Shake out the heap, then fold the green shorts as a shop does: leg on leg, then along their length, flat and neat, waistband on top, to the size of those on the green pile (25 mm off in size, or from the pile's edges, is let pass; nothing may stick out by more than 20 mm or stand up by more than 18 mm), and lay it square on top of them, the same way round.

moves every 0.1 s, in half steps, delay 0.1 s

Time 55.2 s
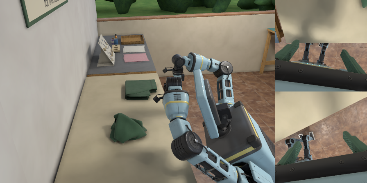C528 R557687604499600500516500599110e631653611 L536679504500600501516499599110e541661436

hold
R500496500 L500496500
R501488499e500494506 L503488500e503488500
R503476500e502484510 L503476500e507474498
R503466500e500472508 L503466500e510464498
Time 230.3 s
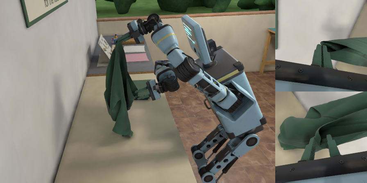C528 R490667558408538512467410531030e533653628 L468588568410543502543590508002e553612517

R482508502
R480510503
R480508503
R487504502
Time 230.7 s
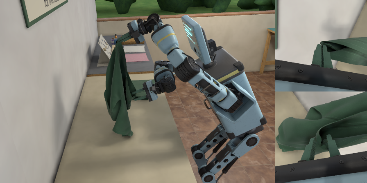C528 R485669558408538512467411530030e532654629 L469587568410543502543590508002e553612517

hold
hold
hold
hold
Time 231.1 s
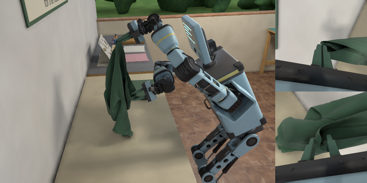C528 R484669559408538512467411530030e532655629 L469587567410543502543590508002e553612517

hold
hold
hold
hold
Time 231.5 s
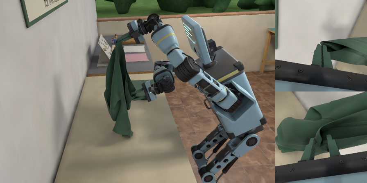C528 R484669559408538512467411530030e532655629 L469587568410543502543590508002e553612517

hold
hold
hold
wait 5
R494506500501500501492
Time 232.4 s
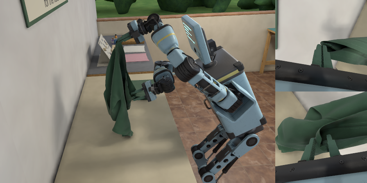C528 R484669559408538512467411530030e532655629 L469587568410543502543590508002e553612517

R489510500501500501481
R490508499
R497504500499500499494
R500504500499500499494
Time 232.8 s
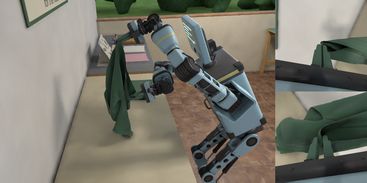C528 R482671559408538512467410530009e532656629 L469587568410543502543590508002e553612517

hold
hold
R503500500
hold
hold
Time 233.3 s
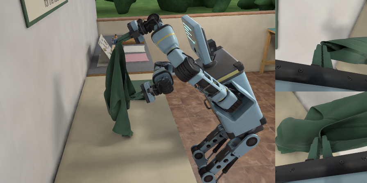C528 R482671559408538512467411530008e532656629 L469587568410543502543590508002e553612517

hold
hold
R500498511506496500500 L501496493504498501500
R501496523511492500500 L504492487508494500500
R501494531516490498500 L505490483511492500500
